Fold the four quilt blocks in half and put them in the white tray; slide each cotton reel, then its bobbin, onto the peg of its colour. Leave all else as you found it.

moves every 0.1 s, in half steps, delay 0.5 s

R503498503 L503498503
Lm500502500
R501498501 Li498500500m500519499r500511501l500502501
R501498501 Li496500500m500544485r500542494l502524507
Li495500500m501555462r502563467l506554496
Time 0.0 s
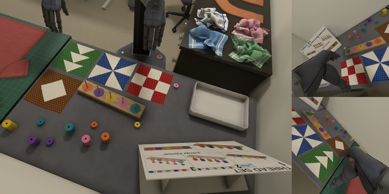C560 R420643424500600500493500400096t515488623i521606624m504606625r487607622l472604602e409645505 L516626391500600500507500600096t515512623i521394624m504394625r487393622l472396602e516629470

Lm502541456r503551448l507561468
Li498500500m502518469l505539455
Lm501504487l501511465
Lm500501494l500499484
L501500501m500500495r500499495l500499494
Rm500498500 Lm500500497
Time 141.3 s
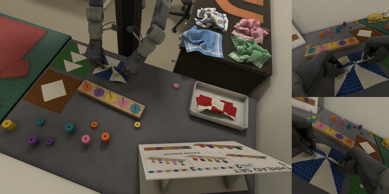C560 R464683396525596492467501406000t515540625i516554626m506544574r490540566l478539560e457620502 L490679387456589516533500594000t515461626i517448626m507455562r490457556l478458551e539629478

Rm500500497
Rm500500497r500500497l500500498
Rm500500497r500501497l500500498
Rm500500497l500500498
Rm500500497r500501498l500501498
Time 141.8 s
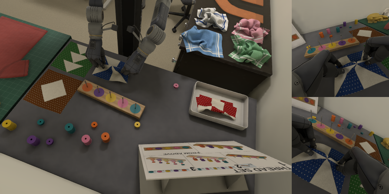C560 R464683396525596492467501406000t515540625i516553626m506544570r490540562l479539556e457620502 L490679387456589516533500594000t515461626i517448626m507455562r490457556l478458551e539629478

Rm500500497r500501498
Rm500501498l500501499
Rr499501499l500501499
Rm500501499r499501499
hold
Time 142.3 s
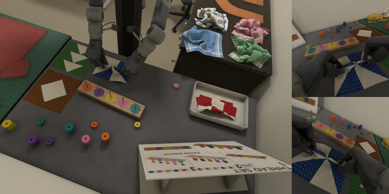C560 R464683396525596492467501406000t515540625i516553626m506544566r490541558l479540553e457620502 L490679387456589516533500594000t515461626i517448626m507455562r490457556l478458551e539629478

Rr500501499
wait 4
R500492503499500499500 L499494501
R500480503497500497500 L499488501499500499500
R499464501497500494500t503531485i506468483 L499478501497500494500
R497454500497500492500t502524490i504476489r500501499l500501500 L499472504497500492500
R497452500496500490500t501518494i503482493 L497464503497500492500
R497452503496500490500 L499460501497500492500
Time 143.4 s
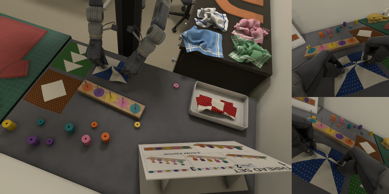C560 R464683396525596492467501406000t515540625i516553626m506545563r490543556l478541551e457619503 L490679387456589516533500594000t515461626i517448626m507455562r490457556l478458551e539629478

R497452503496500490500 L499456501497500492500
R499452501499500493500t501518493 L499454501
R500452503 L499454501500500497500
R500452503499500499500 L500454503
R501452504 L500454503
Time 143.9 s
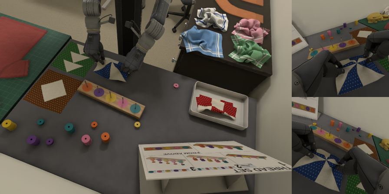C560 R464674396531595489467500406000t516540625i517553626m506545563r490543555l478542551e456619504 L490673387461591514533500594000t515461626i517448626m507455562r490457556l478458551e539629479

R501454504 L501454504
R500464503 L501462504
R500476503 L500472503
R500488503 L499486501
L500496503
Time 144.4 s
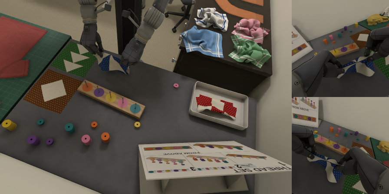C560 R464659396536593487467500406000t515540625i517553626m506545562r490544555l478542551e455618506 L490660387465593513533500594000t515461626i517448626m507455562r490457556l478458551e540630477

hold
hold
hold
hold
hold
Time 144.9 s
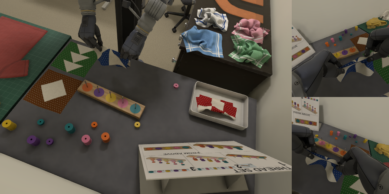C560 R464652397536593487467500406000t515540625i517553626m506545562r490544555l478542551e455618506 L490652388465593513533500594000t515461626i517448626m507455562r490457556l478458551e540630475

B503500507
B510499520
B517499536
B523499549
B529499559
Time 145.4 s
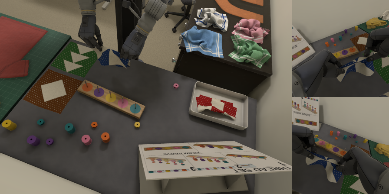C560 R464652397536593487467500406000t515540625i517553626m506545562r490544555l478542551e455618506 L490652388465593513533499594000t515461626i517448626m507455562r490457556l478458551e540630475

B533499566
B534499570
B533499571
B532500568
R501498504500500500500 B529500561
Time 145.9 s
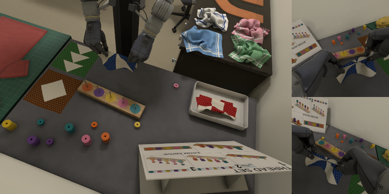C560 R475652385537592492481500402000t515540625i517553626m506545562r490544555l478542551e451618491 L502652380463593507519500598000t515461626i517448626m507455562r490457556l478458551e539630473

B524499551
B518499538
R496498504 B511499524
hold
hold
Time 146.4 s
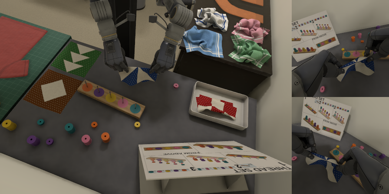C560 R500652366538593503507500400000t515540625i517553626m506545562r490544555l478542551e449618463 L527653368463593498494499600000t515461626i517448626m507455562r490457556l478458551e539630469

hold
hold
hold
hold
hold
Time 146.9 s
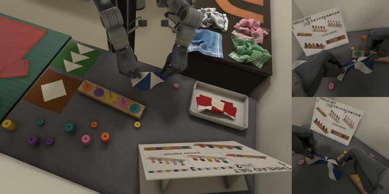C560 R508652362537593506515500401000t515540625i517553626m506545562r490544555l478542551e450618455 L535653366463593495486499599000t515461626i517448626m507455562r490457556l478458551e539630468

hold
hold
hold
hold
hold
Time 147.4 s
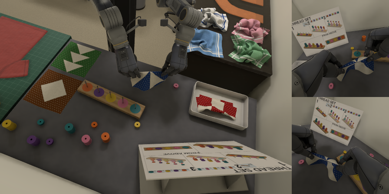C560 R508652363537593506514500401000t515540625i517553626m506545562r490544555l478542551e450618455 L535653367463593495486499599000t515461626i517448626m507455562r490457556l478458551e539630468

R520496503 L518496501501502499500
R542492505501500499500 L542492503501504496500
R564490507 L565490502501508496500
R579490508501500499500 L581488504503510494500
R586488509503500497500t501519493i503480492 L588486502501510493500
R588488511t502522491i504476490e525528440 L586486504501512493500
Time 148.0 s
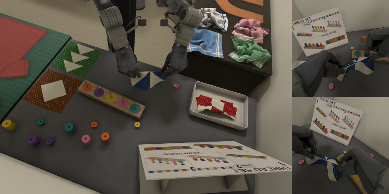C560 R508652363537593506514500401000t515540625i517553626m506545562r490544555l478542551e450618455 L535652367463593495486499599000t515461626i517448626m507455562r490457556l478458551e539630468

R586490512501500499500t503526489i505473488e536518452 L583490504503514491500
R584492515503500497500t503529487i506471486e556502477 L583490504503514491500
R585494516t504532484i507468483e572484504 L583492504501514493500
R588492516501500496500t504535482i507465481e579472517 L585494505501514493500
R588494516501502496500e576466519 L583496504501516490500
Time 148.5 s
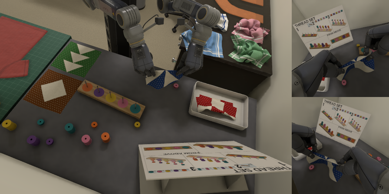C560 R526650364539592507514502401000t515540625i517553626m506545562r490544555l478542551e453624445 L553650367467594499493499600000t515461626i517448626m507455562r490457556l478458551e542632459

R586496518e572466515 L582498505501516490500
R585496516501504496500e567466510 L581498504501516490500
R582496517501506496500 L581496504501518490500
R584498518501506496500 L579496505501520490500
R584498521501506496500 L579498505500520489500
